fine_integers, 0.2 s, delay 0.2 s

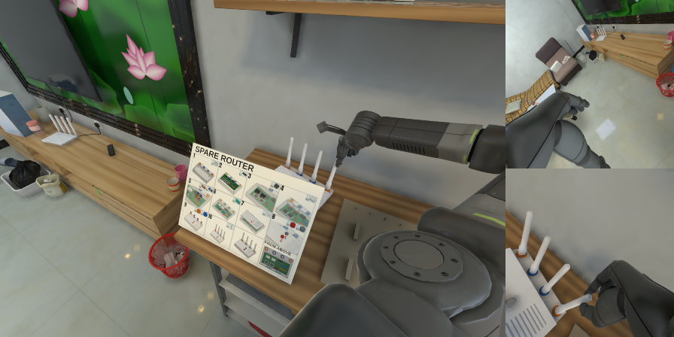R 308 -658 179, 1 -2 -100, 51 -86 2, 4, tips 15 32 124, 16 57 126, 6 45 69, -10 42 62, -21 41 56. L 295 417 426, 0 0 -100, -98 -17 0, 96, tips 15 12 123, 21 -106 124, 4 -106 125, -13 -107 122, -28 -104 102. Base. Head -39 40. Camera 65 -55 638, 58 -48 -66, -63 -77 1
30842,-65780,17875,30128,8229,99,404,1542,3192,12398,1587,5714,12560,643,4479,6942,-994,4159,6189,-2126,4083,5560,29508,41705,42569,-24056,20186,-51,9600,1508,1200,12308,2108,-10566,12423,400,-10620,12530,-1252,-10690,12154,-2812,-10438,10221,0,0,0,-6864,7004

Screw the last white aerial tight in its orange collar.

30894,-65772,17901,30124,8221,102,288,425,3396,12395,2686,5596,12558,643,4470,6852,-999,4155,6188,-2125,4087,5524,29544,41724,42554,-24064,20190,-53,9600,1508,1200,12309,2108,-10566,12423,400,-10620,12530,-1252,-10690,12154,-2812,-10438,10221,-7,-6,2,-6858,7002
